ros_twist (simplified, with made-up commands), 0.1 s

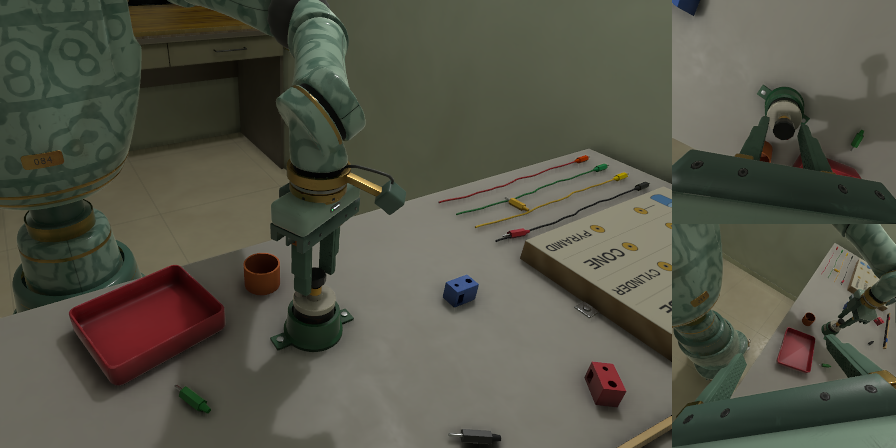R 435 -84 294, -19 72 -66, 72 56 41, 110. L 600 255 97, -1 1 -100, 40 -92 -1, 40. Base. Camera 1016 7 484, -70 46 -54, 52 85 5

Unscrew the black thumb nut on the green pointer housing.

right_twist: {linear: {x: 0.000, y: 0.000, z: 0.000}, angular: {x: 0.00, y: 0.00, z: 0.00}}
right_gripper: {position: 0.110}
left_twist: {linear: {x: 0.001, y: -0.008, z: 0.006}, angular: {x: -0.03, y: 0.02, z: -1.98}}
left_gripper: {position: 0.040}
cmd_vel: {linear: {x: 0.000, y: 0.000}, angular: {z: 0.00}}
